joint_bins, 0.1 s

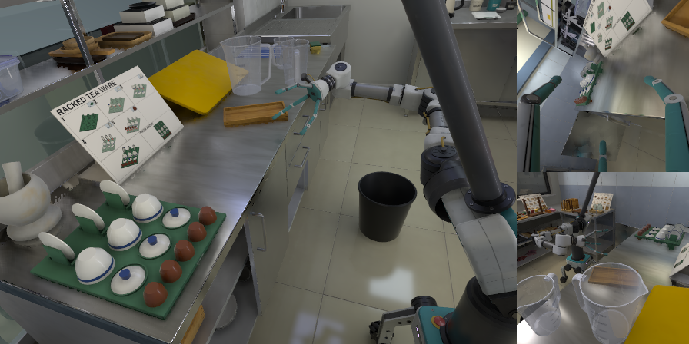R joints 109 106 -76 92 -17 60 -76, 628 -487 954, 70 67 -26, -19 -18 -97, 175, tips 0 -97 200, 83 48 199, -84 48 200. Torso joints 47. Base. Camera 513 567 1475, 18 -79 -59, -98 -16 -9

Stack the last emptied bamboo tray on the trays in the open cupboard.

125 121 132 114 124 124 130 255 128 128 128 128 128 128 128 128 128 128 128 128 128
